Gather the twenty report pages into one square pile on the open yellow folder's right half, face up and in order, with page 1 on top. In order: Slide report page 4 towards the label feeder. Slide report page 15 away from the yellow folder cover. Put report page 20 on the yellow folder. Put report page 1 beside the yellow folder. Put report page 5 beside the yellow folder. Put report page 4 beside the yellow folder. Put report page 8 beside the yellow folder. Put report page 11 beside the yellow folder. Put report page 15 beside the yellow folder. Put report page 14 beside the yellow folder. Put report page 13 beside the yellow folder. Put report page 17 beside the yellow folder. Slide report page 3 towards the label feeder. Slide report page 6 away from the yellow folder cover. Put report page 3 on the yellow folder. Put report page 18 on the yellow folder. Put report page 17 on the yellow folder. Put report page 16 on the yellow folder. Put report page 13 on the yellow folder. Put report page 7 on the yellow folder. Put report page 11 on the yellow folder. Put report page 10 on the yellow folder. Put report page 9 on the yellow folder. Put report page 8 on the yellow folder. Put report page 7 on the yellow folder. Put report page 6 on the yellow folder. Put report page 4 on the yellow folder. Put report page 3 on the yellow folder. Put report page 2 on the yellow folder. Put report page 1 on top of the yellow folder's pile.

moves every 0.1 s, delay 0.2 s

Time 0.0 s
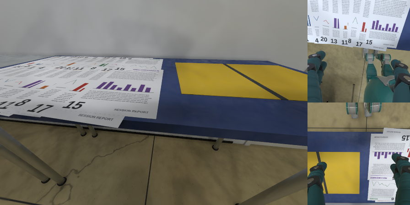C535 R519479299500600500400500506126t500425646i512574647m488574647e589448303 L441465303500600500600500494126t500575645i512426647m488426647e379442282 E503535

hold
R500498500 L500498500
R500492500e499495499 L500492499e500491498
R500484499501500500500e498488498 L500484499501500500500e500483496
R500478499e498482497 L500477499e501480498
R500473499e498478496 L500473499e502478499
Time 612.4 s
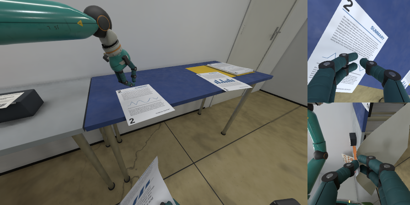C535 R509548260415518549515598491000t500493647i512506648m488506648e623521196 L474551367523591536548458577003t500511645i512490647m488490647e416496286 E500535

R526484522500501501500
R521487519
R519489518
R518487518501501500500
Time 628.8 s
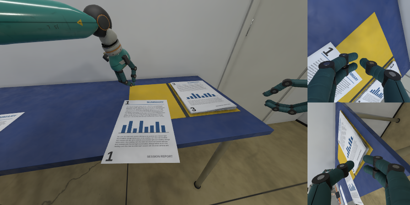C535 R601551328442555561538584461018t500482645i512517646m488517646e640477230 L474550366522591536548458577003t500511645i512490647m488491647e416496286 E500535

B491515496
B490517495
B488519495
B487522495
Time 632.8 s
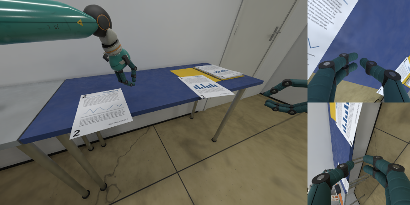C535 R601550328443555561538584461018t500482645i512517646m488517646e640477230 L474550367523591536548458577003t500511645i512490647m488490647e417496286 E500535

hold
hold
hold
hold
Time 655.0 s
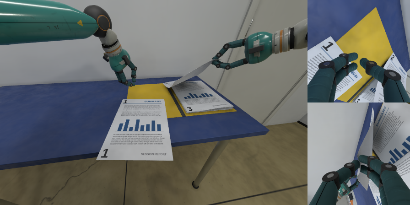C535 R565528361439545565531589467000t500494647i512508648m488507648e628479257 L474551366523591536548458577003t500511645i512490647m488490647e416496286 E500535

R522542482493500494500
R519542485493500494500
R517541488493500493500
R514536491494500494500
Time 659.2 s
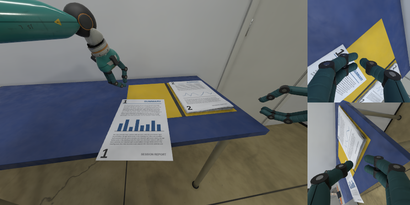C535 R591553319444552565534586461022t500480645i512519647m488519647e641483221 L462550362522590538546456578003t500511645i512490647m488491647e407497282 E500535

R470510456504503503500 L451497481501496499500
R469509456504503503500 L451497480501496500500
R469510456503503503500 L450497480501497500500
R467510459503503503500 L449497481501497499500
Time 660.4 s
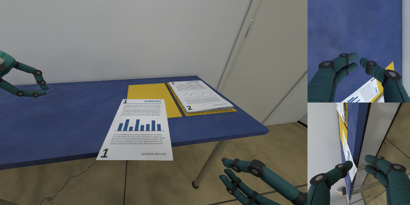C535 R540567278447535577520594472024t500479645i512520647m488520647e620518181 L395545335518587546532451581003t500511645i512490647m488491647e365480240 E500535

R458510510 L491500497
R465507520500500501500
R471504527
R476502528
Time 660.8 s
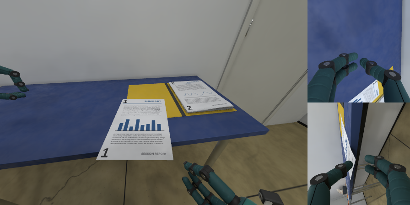C535 R520572280446531578518595475024t500479645i512520647m488520647e606533183 L385544331517587547530450581003t500511645i512490647m488491647e362474232 E500535

R482500524
R491500514
R498500505
hold
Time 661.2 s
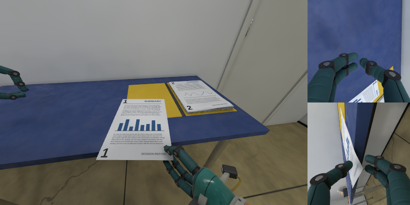C535 R510573291445530578517595475024t500479645i512520647m488520647e600540199 L385544331517587547530450581003t500511645i512490647m488491647e362474232 E500535

hold
Rt500504500i500495500m500495500
Rt500505500m500494500
Rt500505500i500495500
Rt500505500i500495500m500494500
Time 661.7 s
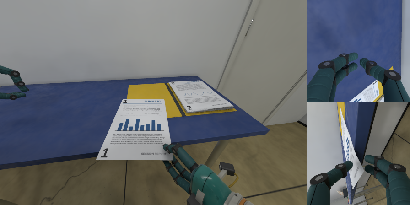C535 R510573292445531578518595475022t500480645i512519647m488519647e600540201 L385544331517587547530450581003t500511645i512490647m488491647e362474232 E500535

Rt500505500i500495500m500494500
Rt500505500i500495500m500494500
Rt500505500i500494500m500494500
Rt500505500i500494500m500494500
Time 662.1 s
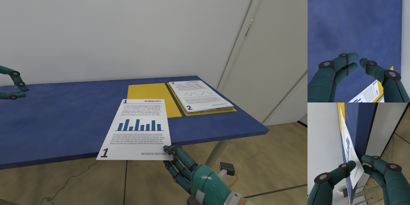C535 R510573292445531578518595475009t500486645i512513647m488512647e600540201 L385544331517587547530450581003t500511645i512490647m488491647e362474232 E500535

R499497500t500505500i500494500m500495500
R498482503498500498500t500505500i500494500m500494500
R497466506496500497500t500506499i500494499m500494499e518491534
R493457511495500497500t500505499i500494499
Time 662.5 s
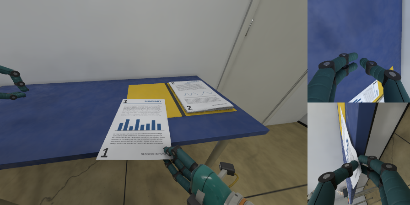C535 R510572292445531578517595475000t500491646i512507647m488506648e601540201 L385544331517587547530450581003t500511645i512490647m488491647e362474232 E500535

R488453516495500497500t500507497i500495497m500494497
R485452520i500494497m500493497
R484453523
R484453525501500501500
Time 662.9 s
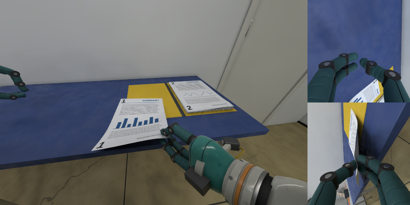C535 R507555296447538576522592469000t500491647i512505648m488505648e606537220 L385544331517587547530450581003t500511645i512490647m488491647e362475232 E500535

R484453526502500502500e481496542
R485455529503500502500
R486456531504500503500
R488458533505500503500
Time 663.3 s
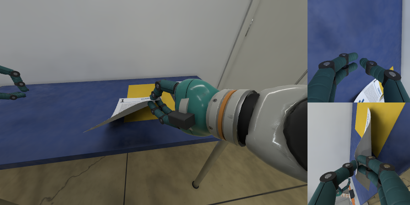C535 R500534307446537576521593469000t500492647i512505648m488505648e600535241 L385544331517587547530450581003t500511645i512490647m488491647e362474232 E500535

R489459534505501503500
R492458533505500503500e487483530
R497458533505500504500
R506460533504500503500
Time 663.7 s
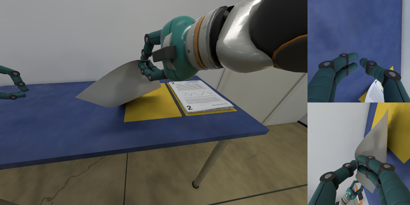C535 R495515321445530578517595476000t500492647i512505648m488505648e593528258 L385544331517587547530450581003t500511645i512490647m488491647e362474232 E500535

R513461534503500503500
R516460534504500503500
R518462535504500502500e510474515
R521471537503499502500e513476510
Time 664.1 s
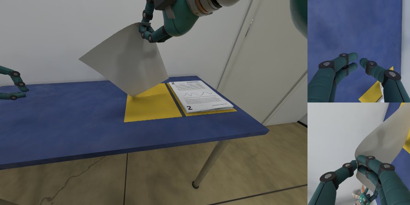C535 R496497336444523580513597481000t500492647i512505648m488505648e593518269 L385544331517587547530450581003t500511645i512490647m488491647e362475232 E500535

R525481540502498502500e517475507
R528490543501497501500e519474504
R530497545500497500500e518472503
R531500545500496500500e520462505
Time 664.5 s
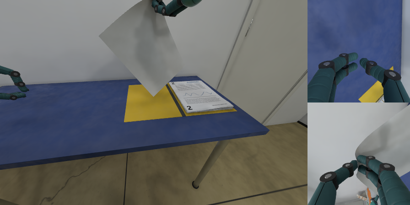C535 R505484353442518580510598486000t500492647i512505648m488505648e599506274 L385544331517587547530450581003t500511645i512490647m488491647e362475232 E500535

R529501542500496500500e520451507
R522500529e512460505
R513498515500499500500e506476502
R506501508500499500500e502486502
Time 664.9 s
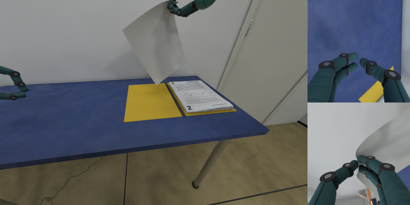C535 R518483372437518576511598486000t500492647i512505648m488505648e607489277 L385544331517587547530450581003t500511645i512490647m488491647e362474232 E500535

R505502508
R504499507
R505501507500499500500
R505501507
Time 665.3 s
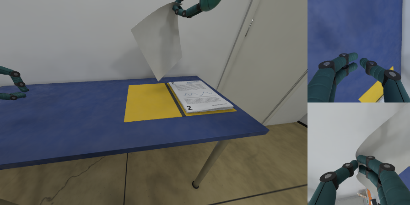C535 R522483378437517575511599487000t500492647i512505648m488505648e609481278 L385544331517587547530450581003t500511645i512490647m488491647e362475232 E500535

R505500508
R501501508500499500500e498478505
R497501506499497500500e495460507
R503500507e492450504
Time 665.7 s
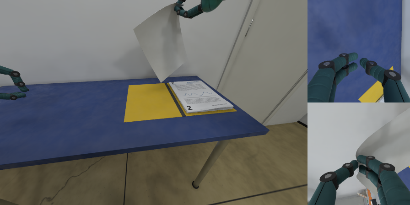C535 R524484381436517575511599487000t500492647i512505648m488505648e609477279 L385544331517587547530450581003t500511645i512490647m488491647e362475232 E500535

R513498511501501500500e489449504
R516500514e483454505
R513498514e481466506
R511503515499499499500e482482508
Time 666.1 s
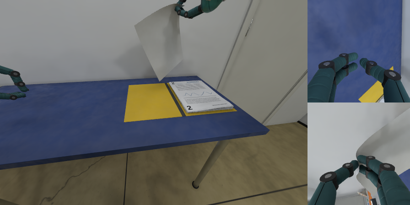C535 R526484385435517574511599487000t500492647i512505648m488504648e606457281 L385544331517587547530450581003t500511645i512490647m488491647e362475232 E500535

R510502515e484491508
R511500515500499500500e486497507
R509500513500499500500e488501506
R504501507
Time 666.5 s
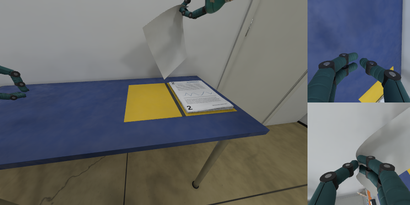C535 R531483391434517573512599487000t500492647i512505648m488504648e598447284 L385544331517587547530450581003t500511645i512490647m488491647e362474232 E500535

hold
hold
hold
hold
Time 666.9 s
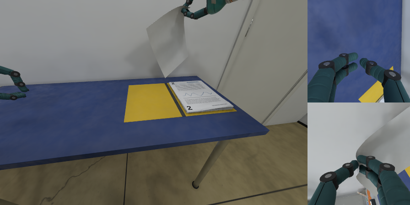C535 R534484395433517572512598487000t500492647i512505648m488504648e594447286 L385544331517587547530450581003t500511645i512490647m488491647e362475232 E500535

hold
hold
hold
hold
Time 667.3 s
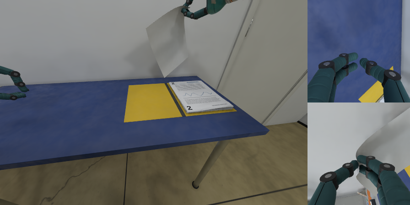C535 R534484395433517572512599487000t500492647i512505648m488504648e595447286 L385544331517587547530450581003t500511645i512490647m488491647e362475232 E500535

hold
R507518492499500499500
R515535483498499498500
R521540477497499498500
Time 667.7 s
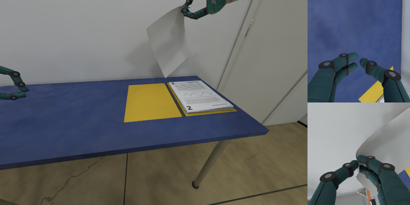C535 R534484395433517572512599487000t500492647i512505648m488504648e595447286 L385544331517587547530450581003t500511645i512490647m488491647e362475232 E500535

R524534474496500497500
R526531471495500495500e523498484
R526530470495499494500
R526530471494499495500
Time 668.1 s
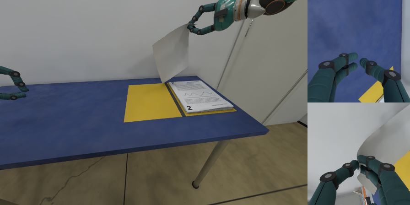C535 R542499386434523571515597483000t500492647i512505647m488504648e605453281 L385544331517587547530450581003t500511645i512490647m488491647e362475232 E500535

R526531472494500495500
R526531472494500495500
R526532472494500495500
R526534474494500495500e510500490
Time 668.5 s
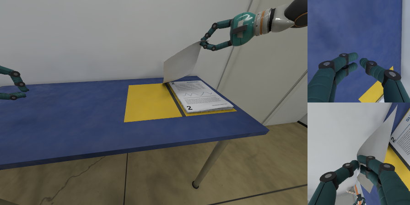C535 R554513373436534569523594475000t500492647i512505647m488504648e614452273 L385544331517587547530450581003t500511645i512490647m488491647e362475232 E500535

R525535476494499494500
R524536478494499494500
R522537479494500495500
R521540481494500494500
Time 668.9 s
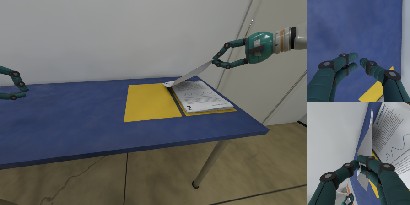C535 R566528361439545565531589467000t500492647i512505647m488504648e619453269 L385544331517587547530450581003t500511645i512490647m488491647e362474232 E500535

R520541484494500493500
R518540486493500494500e501517501
R515537489493500494500
R513534491494500494500
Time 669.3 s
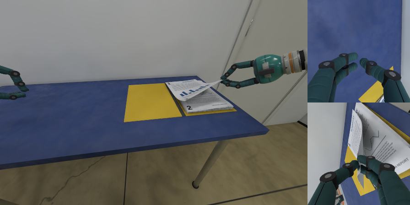C535 R575545352443556560539583459000t500492647i512505647m488504648e621458267 L385544331517587547530450581003t500511645i512490647m488491647e362474232 E500535

R510529493495500495500i500495498
R507517496
R502505500499501499500
R500500500
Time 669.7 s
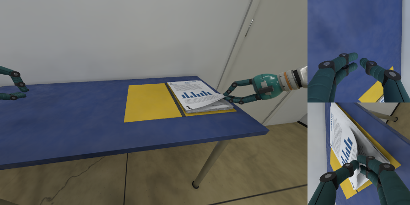C535 R581561348448566554545575452000t500492647i512505647m488504648e620464269 L385544331517587547530450581003t500511645i512490647m488491647e362475232 E500535

hold
hold
R502501498
R504503496
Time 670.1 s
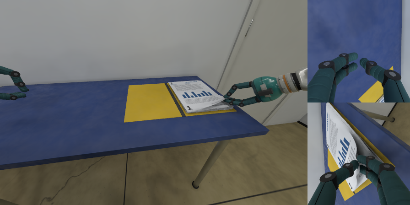C535 R582562348449567554546574451000t500492647i512505647m488504648e620465270 L385544331517587547530450581003t500511645i512490647m488491647e362475232 E500535

Rt500503498i500499499m500498498
Rt500497498i500505499m500505498
Rt500493499i500509500m500510499
Ri500510500m500510500
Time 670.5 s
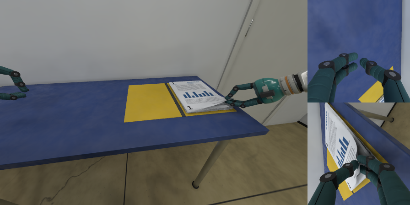C535 R583563347449567554546574451000t500491647i512505647m488504648e620465269 L385544331517587547530450581003t500511645i512490647m488491647e362475232 E500535

Rt500495500i500507500m500507500
Ri500503500m500503500
hold
R502499497
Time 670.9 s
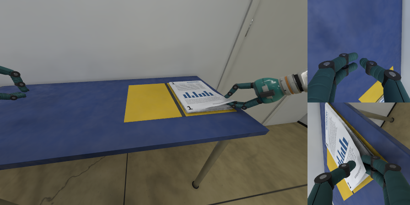C535 R583563347449567554546574451012t500485646i512514647m488514647e620465269 L385544331517587547530450581003t500511645i512490647m488491647e362475232 E500535

R515497484
R529493471502500501500t500496500i500504500m500504500
R532483466505500504500t500489500i500511500m500511500
R528474468507500507500
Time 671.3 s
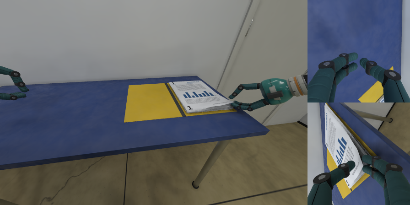C535 R588562342449567555545575451014t500484645i512515647m488515647e623464266 L385544331517587547530450581003t500511645i512490647m488491647e362475232 E500535

R526468471507500507500
R527465472505500505500
R527464471503500503500
R526464471
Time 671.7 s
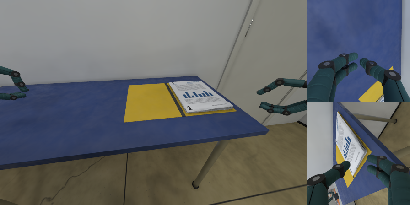C535 R600550328444556561538583459034t500474645i512525647m488525647e633459248 L385544331517587547530450581003t500511645i512490647m488491647e362475232 E500535

R527465471
R525468474
R515481483
R505494495
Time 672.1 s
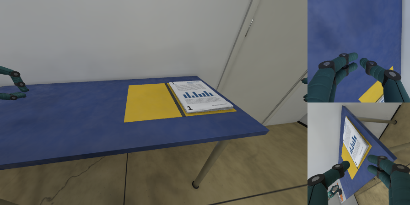C535 R612534316444554562537584460035t500473645i512525647m488525647e638449229 L385544331517587547530450581003t500511645i512490647m488491647e362475232 E500535

hold
R500500501
hold
hold
